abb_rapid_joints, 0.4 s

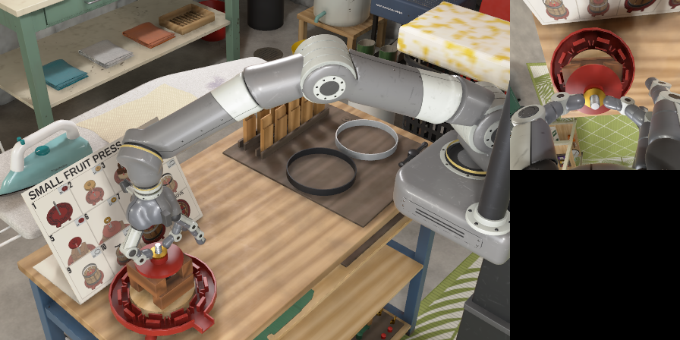R joints -58 60 -14 64 -6 69 120, 502 535 178, 0 -4 -100, -8 -100 4, 29, tips 0 -28 157, 30 95 176, 0 24 160, -30 95 176. Torso joints 931. Base. Camera -435 1197 1266, 55 -57 -61, -72 -69 0
MoveAbsJ [-58.3,60.3,-14.1,64.3,-5.9,68.8,119.8], vmax, fine, tool0;
g_MoveTo 29.0;
Set_thumb [0.0,-28.4,157.4];
Set_index [30.3,95.1,175.9];
Set_middle [0.0,24.0,159.9];
Set_ring [-30.3,94.7,176.2];
Set_torso [930.7];
Set_base [0.0,0.0,0.0];

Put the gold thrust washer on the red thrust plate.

MoveAbsJ [-58.2,60.8,-14.1,63.4,-6.2,69.9,119.5], vmax, fine, tool0;
g_MoveTo 29.2;
Set_thumb [0.0,-29.4,157.4];
Set_index [30.3,94.8,176.0];
Set_middle [0.0,25.0,159.9];
Set_ring [-30.3,94.9,175.8];
